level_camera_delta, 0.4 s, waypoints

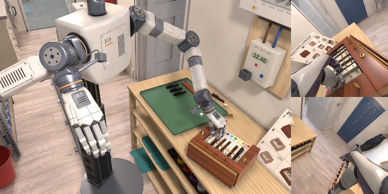R -133 479 448, 0 100 0, 60 0 -80, 96, tips 15 -12 123, 21 106 124, 4 106 125, -13 107 122, -28 104 102. L 374 942 880, 9 99 -9, -68 13 72, 8, tips 15 -35 124, 23 -58 125, 6 -58 126, -10 -42 56, -22 -42 51. Base. Camera 1056, 0 61 79, 100 0 0

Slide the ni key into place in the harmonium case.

R500500500t500500500 L500500500500500500492t501487495i499505499m500507498r500501501l501501501 B500500500
